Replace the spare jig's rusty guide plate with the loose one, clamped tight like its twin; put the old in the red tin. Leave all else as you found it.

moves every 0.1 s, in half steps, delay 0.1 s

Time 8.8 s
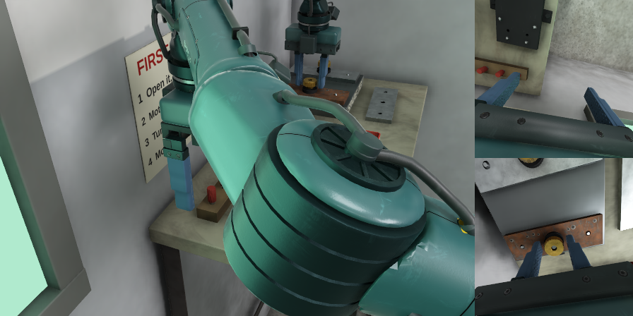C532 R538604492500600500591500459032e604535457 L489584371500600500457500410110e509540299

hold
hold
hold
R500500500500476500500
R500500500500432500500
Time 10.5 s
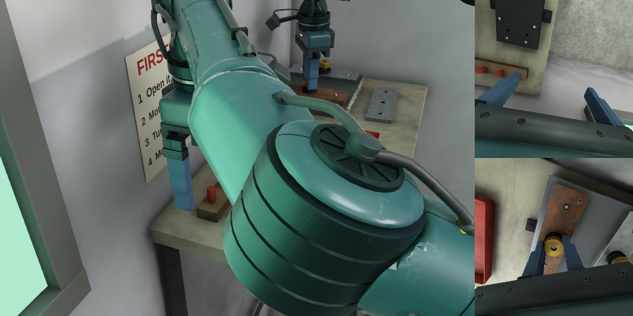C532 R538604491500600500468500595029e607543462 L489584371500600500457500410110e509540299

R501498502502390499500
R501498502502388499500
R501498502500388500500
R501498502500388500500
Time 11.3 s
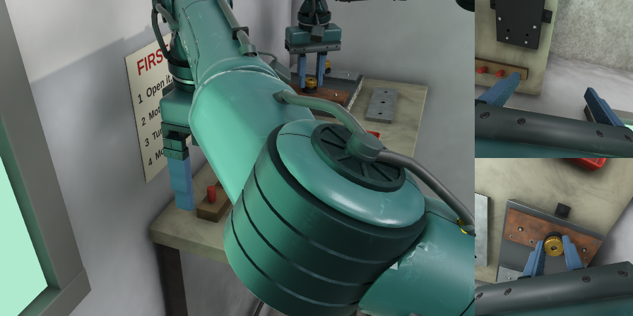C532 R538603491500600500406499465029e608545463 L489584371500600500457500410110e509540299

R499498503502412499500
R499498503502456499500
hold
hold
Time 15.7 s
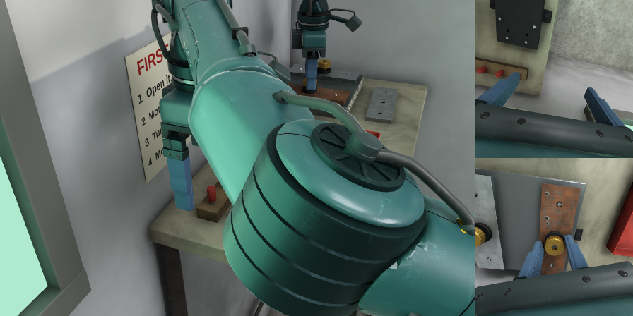C532 R538603492500600500492500400037e602532455 L489584371500600500457500410110e509540299

hold
hold
R501500502500492500500
R500500500500454500500
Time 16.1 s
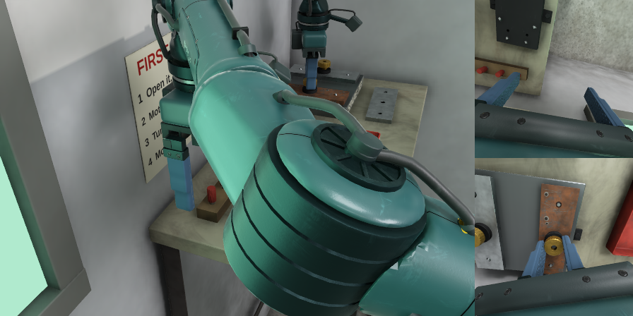C532 R538603491500600500493500400029e602532455 L489584371500600500457500410110e509540299

R500500500500414500500e509516513
R500500500499392498500
R500500500499390498500
R500500500497390499500
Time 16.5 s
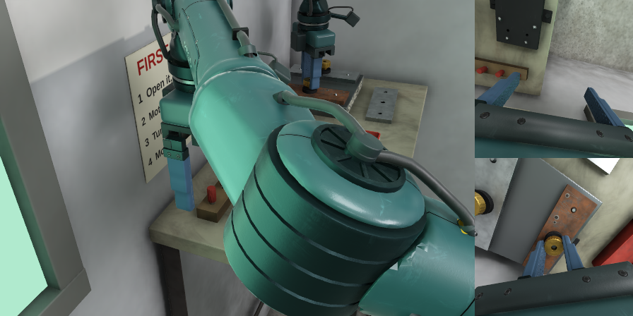C532 R538603492500600500551500414029e604535457 L489584371500600500457500410110e509540300

R500500500497388499500
R500500500497388499500
R500500500499388498500e507518512
R500500500499390498500
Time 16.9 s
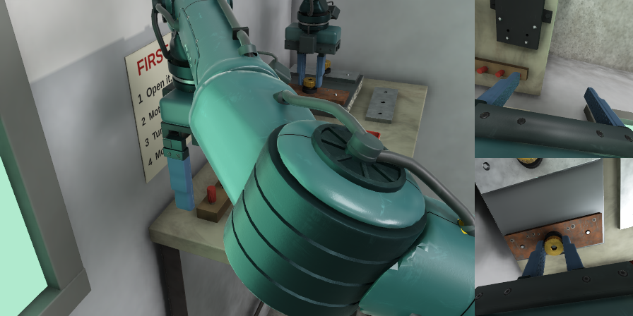C532 R538603492500600500597500477029e605538459 L489584371500600500457500410110e509540299

R500500500499390498500
R500500500499388498500
R500500500499388498500
R500500500499388498500
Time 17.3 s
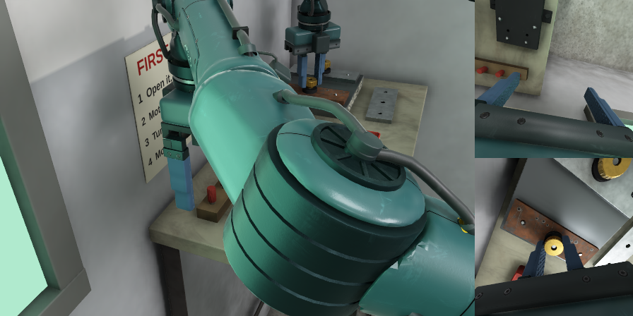C532 R538603492500600500585500553029e606540460 L489584371500600500457500410110e509540299

R500500500499388498500e504518507
R500500500499388498500
R500500500500390500500
R500500500500388500500
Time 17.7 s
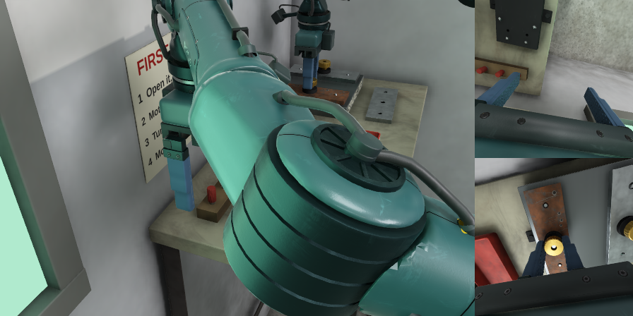C532 R538603492500600500520500598029e607543462 L489584371500600500457500410110e509540299

R500500500500390500500
R500500500500388500500
R500500500500388500500
R500500500499388498500
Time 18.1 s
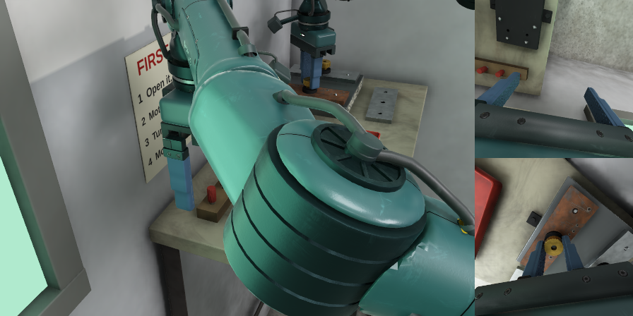C532 R538603491500600500444500583029e607544462 L489584371500600500457500410110e509540299

R500500500499388498500
R500500500499388498500
R500500500499388498500e496496497
R500500500499388498500
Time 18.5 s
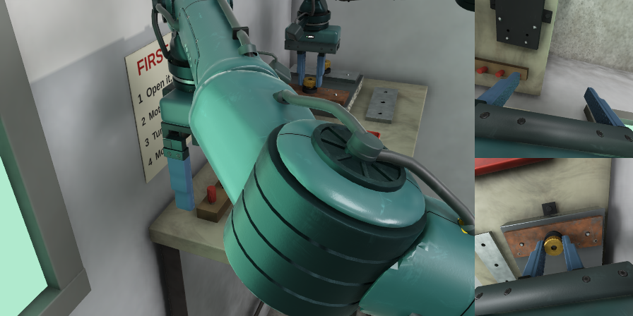C532 R538603491500600500401500517029e608544462 L489584371500600500457500410110e509540299

R500500500499390498500
R500500500499388498500
R500502500499394498500
R500502500499432498500
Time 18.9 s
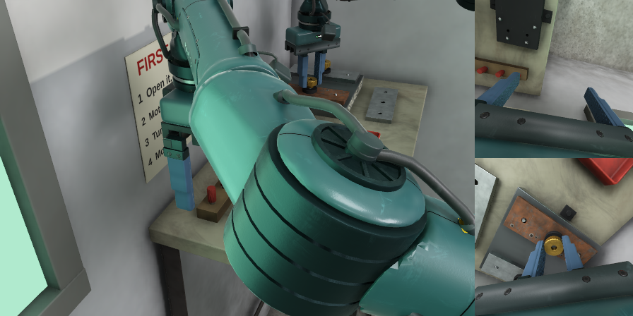C532 R538603491499600500419500441029e608545463 L489584371500600500457500410110e509540300

R500502500499474498500
hold
hold
R500502500500500500510
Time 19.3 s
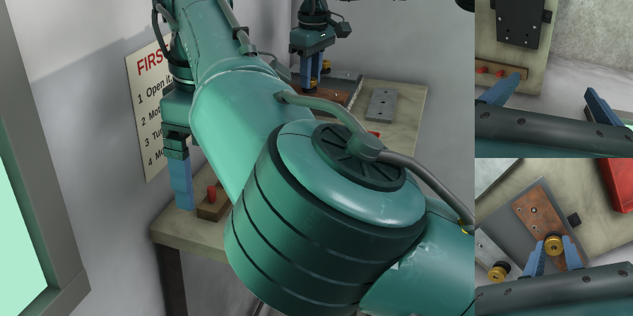C532 R538603491500600500433499426029e608545463 L489584371500600500457500410110e509540299

R500502500500500500508
hold
hold
R500498500502508499500
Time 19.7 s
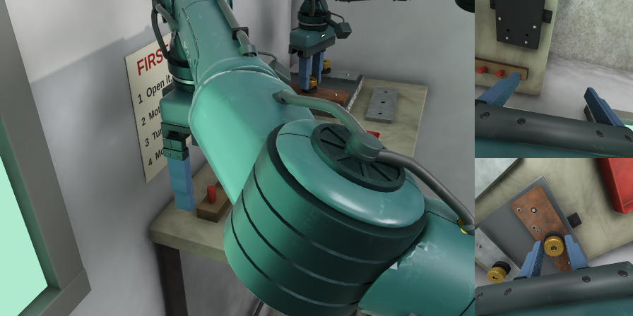C532 R538603491500600500433499426037e608545463 L489584371500600500457500410110e509540299

R498500501502544499500
R498500501500584500500
R500500500500608500500
R500498500500612500500e499496498
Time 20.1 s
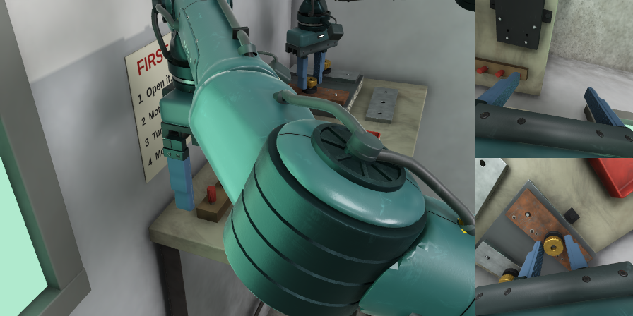C532 R538603492500600500409500458037e607543462 L489584371500600500457500410110e509540299

R499498498500612500500
R500502500500612500500
R500500500500612500500
R502500499501610502500
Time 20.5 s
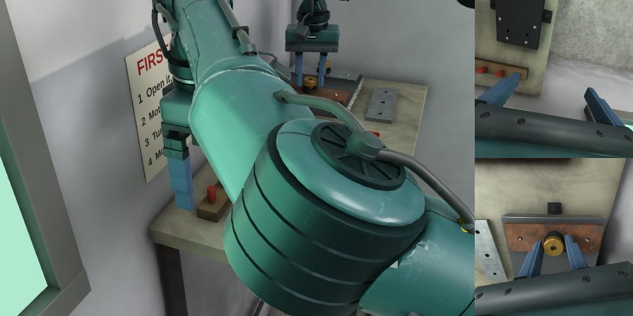C532 R538603491501600500407501537037e606542461 L489584371500600500457500410110e509540299

R500500500503612501500
R500500500500612500500e497492495
R500500500500612500500
R501500502500610500500
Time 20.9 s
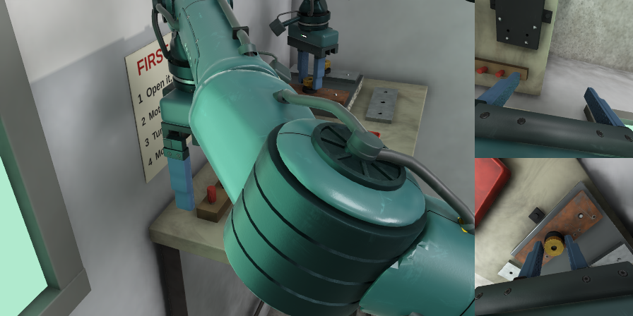C532 R538603491500600499462500592037e606539460 L489584371500600500457500409110e509540299

R500498500500612500500
R500500500502612499500e496490493
R500500500502612499500
R500500500500610500500
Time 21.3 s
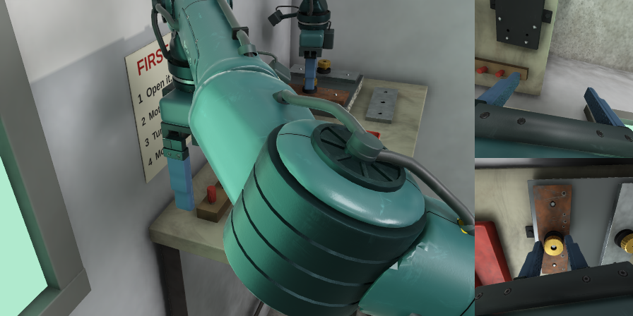C532 R538603491500600500540500592037e605537458 L489584371500600500457500410110e509540299

R500500500501612502500
R500500500502612499500
R500500500500610500500
R500500500500612500500e498496496
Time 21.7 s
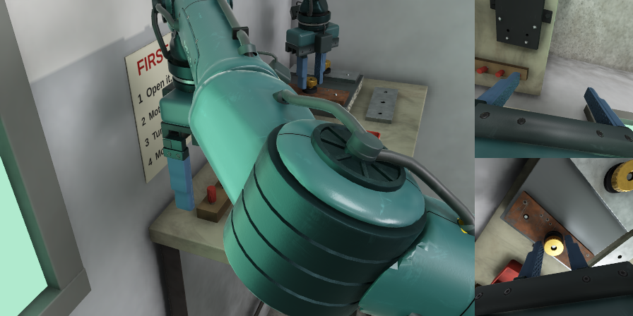C532 R538603491501600500594500535037e603534456 L489584371500600500457500410110e509540299

R502500499500612500500e504502503
R500502500502610499500
R500500500502612499500e500500500
R500500500500612500500
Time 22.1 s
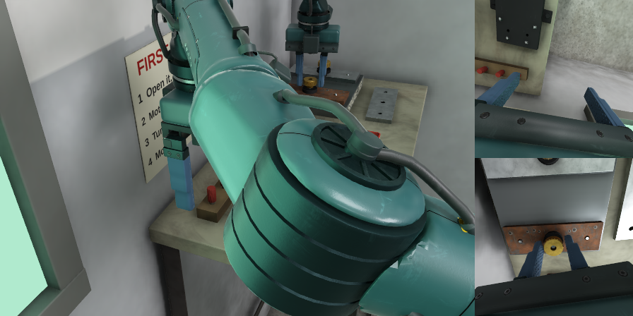C532 R538603491500600500590500457037e603534456 L489584371500600500457500410110e509540299

R501502502500612500500e504506503
R498500501501612502500
R500500500500612500500
R500498500500604500500
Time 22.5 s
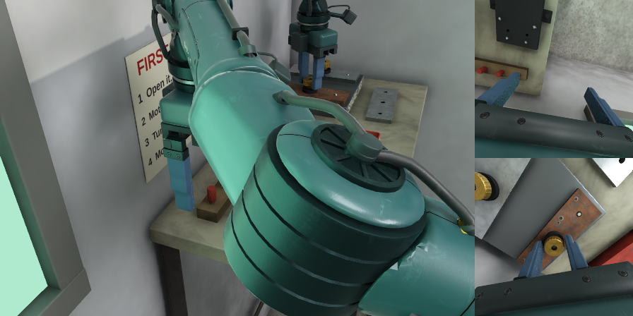C532 R538603492500600500531500405037e602533455 L489584371500600500457500410110e509540299

R500498500502566499500
R500500500
R499500498500504500500
hold
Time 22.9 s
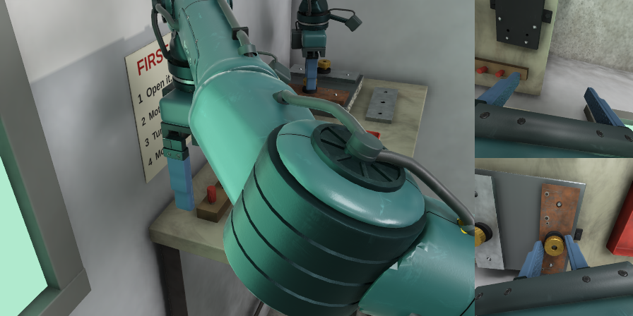C532 R538603491500600500492500400037e601532454 L489584371500600500457500410110e509540299

R500500500500500500463
hold
hold
hold
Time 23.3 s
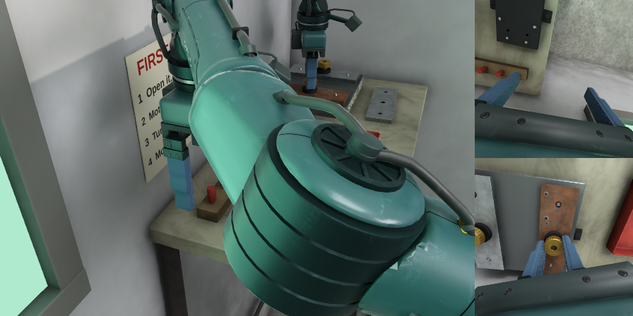C532 R538603491500600500492500400029e601532454 L489584371500600500457500410110e509540299

R500500500500492500500
R500500500500456500500e510510510
R500500500500414500500
R500500500498392501500
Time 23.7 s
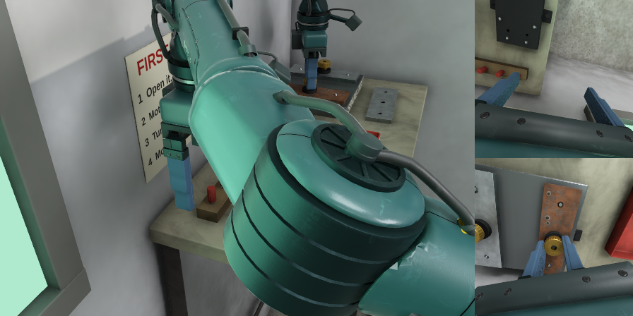C532 R538603491500600500513500401028e602533455 L489584371500600500457500410110e509540299

R500500500498390501500
R500500500500390500500
R500500500500388500500
R500500500500388500500
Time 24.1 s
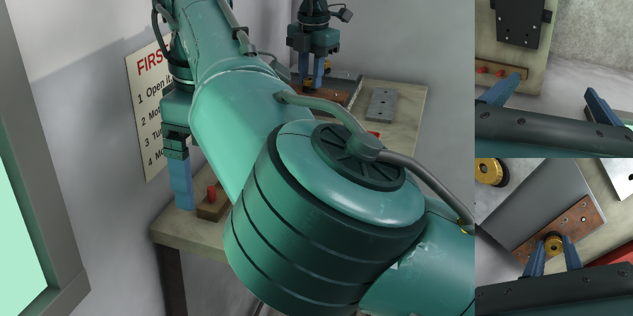C532 R538603491500600500580500440028e604535457 L489584371500600500457500410110e509540299

R500500500499390498500e508518511
R500500500499388498500
R500500500499388498500
R500500500499390498500
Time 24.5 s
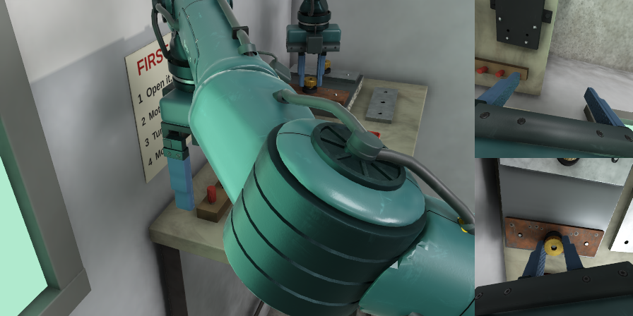C532 R538603492499600500599501516028e606538459 L489584371500600500457500410110e509539299

R500500500499390498500
R500500500499388498500
R500500500499388498500e504518507
R500500500500388500500
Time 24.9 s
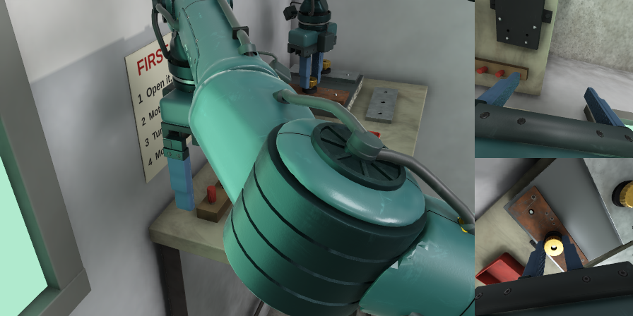C532 R538603491499600500558501581028e607541461 L489584371500600500457500410110e509540299

R499500498502388499500
R499500498502390499500
R499500498500388500500
R499500498500388500500
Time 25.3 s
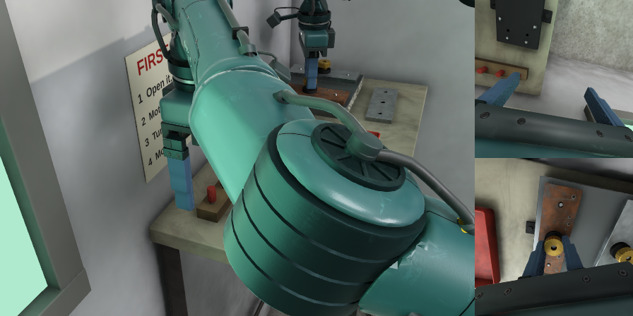C532 R538603492499600500482500598028e607543462 L489584371500600500457500410110e509540300

R499500498500388500500e503512505
R499500498500390500500
R499500498500390500500e500500500
R499500498500388500500
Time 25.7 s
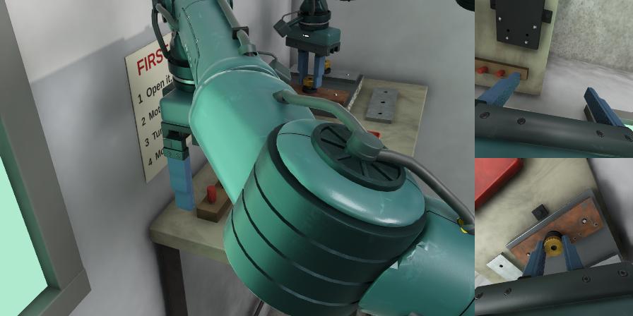C532 R538603492499600500417500556028e608544462 L489584371500600500457500410110e509540300

R499500498502388499500
R499500498500388500500e499496498
R499500498500388500500
R499500498500390500500
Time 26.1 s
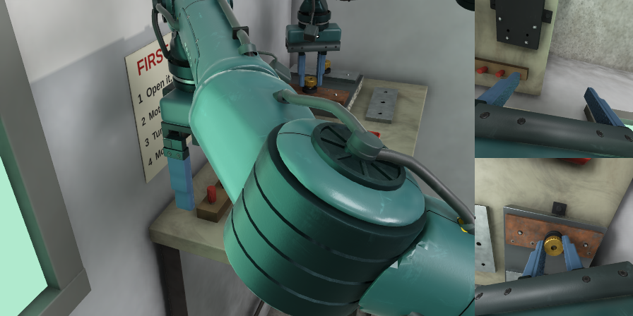C532 R538603492500600500402500479028e608544462 L489584371500600500457500410110e509540299

R499500498500396500500
R499500498500432500500
hold
hold
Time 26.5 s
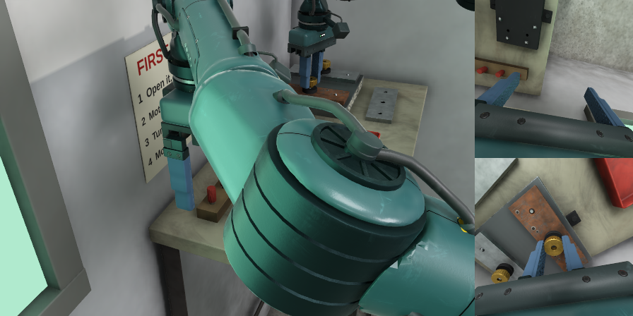C532 R538603492499600500431500428028e608544462 L489584371500600500457500410110e509540299

hold
R499500498500500500510
R499500498500500500509
hold
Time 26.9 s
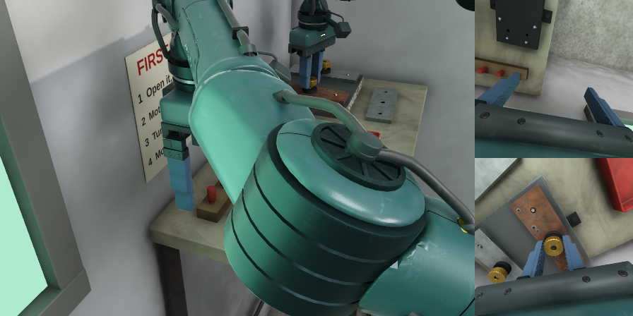C532 R538603491499600500432500427037e608544462 L489584371500600500457500410110e509540299

hold
R501500502500524500500
R500500500500568500500
R500500500500600500500
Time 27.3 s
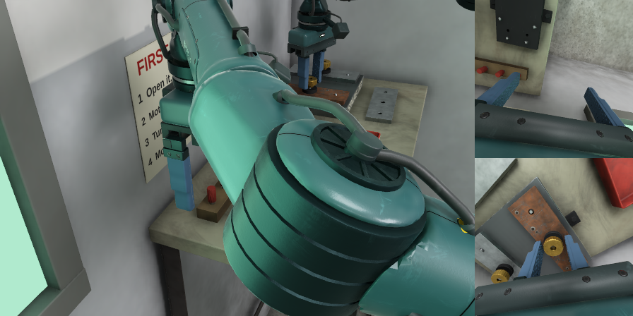C532 R538603491500600500418500443037e608544462 L489584371500600500457500410110e509540299

R500500500500610500500e498494496
R500500500500610500500
R500500500500610500500
R500498500500610500500
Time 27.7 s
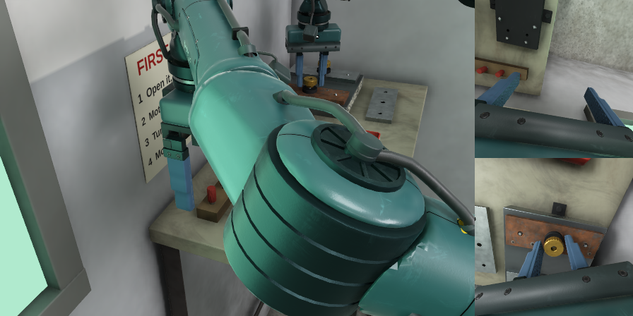C532 R538603491500600500402500519037e607542461 L489584371500600500457500410110e509540299

R501498502500610500500e500492496
R500500500500612500500
R500502500500612500500
R500500500501610502500
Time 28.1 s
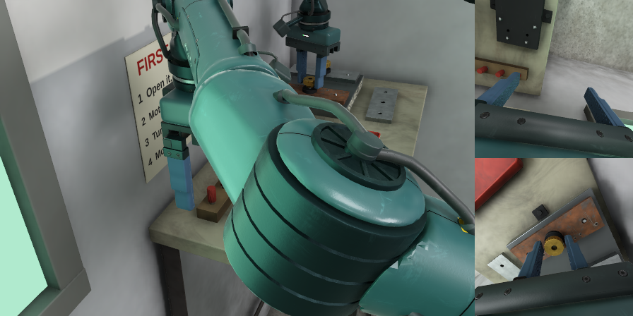C532 R538603491500600500446500584037e606540460 L489584371500600500457500410110e509540300

R500500500501610502500
R502500499500610500500e497492495
R500500500500610500500
R500500500500612500500
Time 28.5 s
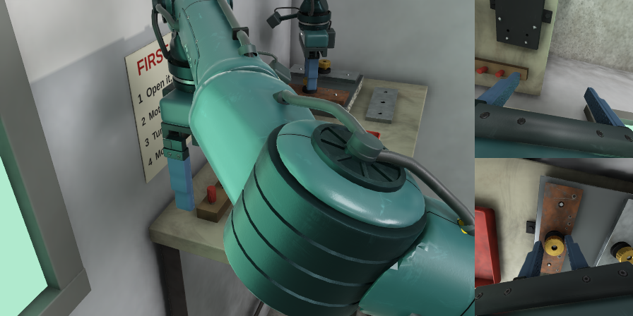C532 R538603491500600500522500598037e605537459 L489584371500600500457500409110e509540299

R500498500500612500500
R500500500500610500500
R500500500500612500500
R500500500500610500500e493490492
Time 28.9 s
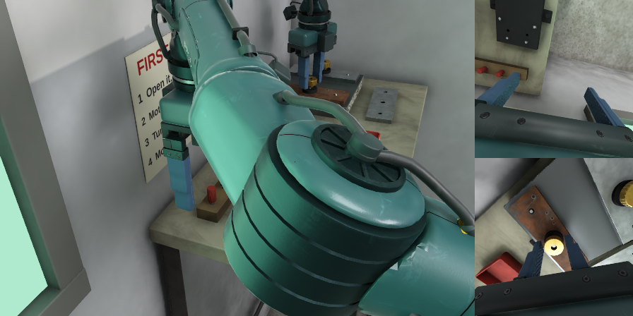C532 R538603491500600500585500552037e604534456 L489584371500600500457500410110e509540300

R500500500500610500500e500498500
R500500500500610500500
R500502500500612500500e501502502
R500500500502612499500
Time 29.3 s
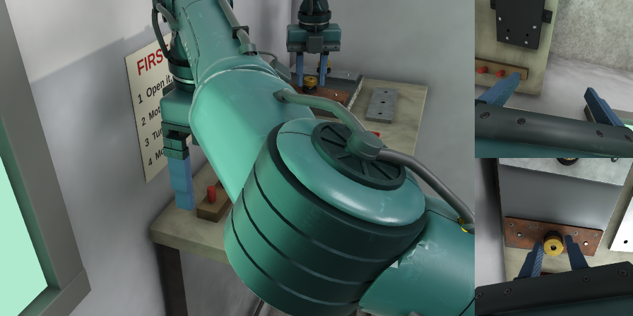C532 R538603491499600500597500475037e603533456 L489584371500600500457500410110e509540299

R503500501500612500500e504504503
R500498500500610500500e503502501
R500500500500612500500e501502502
R498500501500612500500e500500500
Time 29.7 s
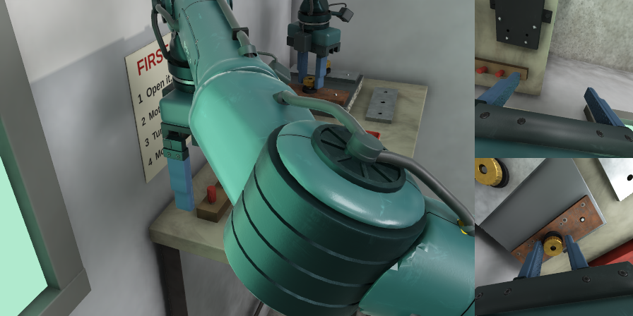C532 R538603491500600500550500413037e603534456 L489584371500600500457500410110e509540299

R500502500500610500500
R500502500500586500500
R499498498500546500500
hold
